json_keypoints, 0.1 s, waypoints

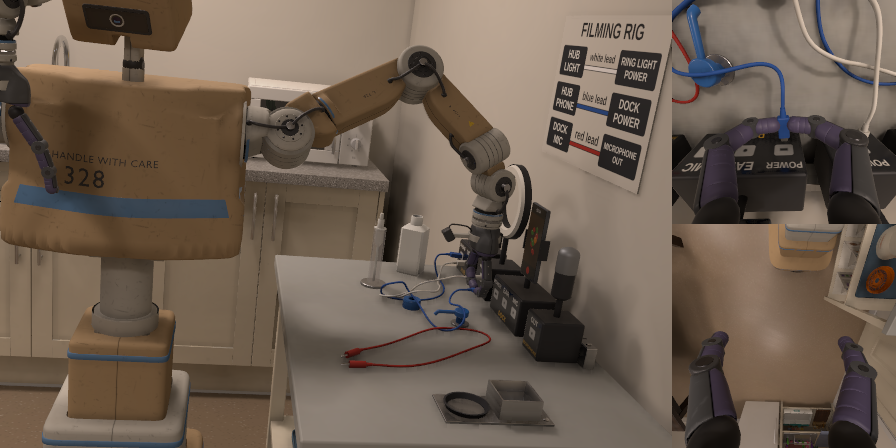R 391 -120 297, 0 0 -100, 0 100 0, 126, tips 0 -74 146, 0 74 147. L 14 698 36, -1 1 -100, -100 -1 1, 6, tips 0 11 129, 0 -12 129. Base. Camera 1356 180 533, -95 15 -26, 13 99 11
{"right": {"points": [391.5, -119.7, 416.5, 391.3, -193.0, 296.7, 391.2, -46.9, 296.4], "thumb": [0.0, -74.4, 146.1], "index": [0.0, 73.6, 146.7]}, "left": {"points": [14.7, 696.5, 156.3, 0.7, 698.0, 36.4, 26.9, 698.3, 36.2], "thumb": [0.0, 11.2, 128.5], "index": [0.0, -11.6, 129.1]}, "base": [0.0, 0.0, 0.000]}

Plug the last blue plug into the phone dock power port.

{"right": {"points": [391.1, -120.0, 417.4, 391.0, -193.3, 297.6, 390.9, -47.2, 297.3]}, "left": {"points": [15.6, 704.6, 154.3, 3.9, 706.3, 34.5, 23.9, 706.2, 34.2], "thumb": [0.0, -4.1, 118.5], "index": [0.0, 12.6, 112.7]}, "base": [0.3, 0.1, 0.000]}
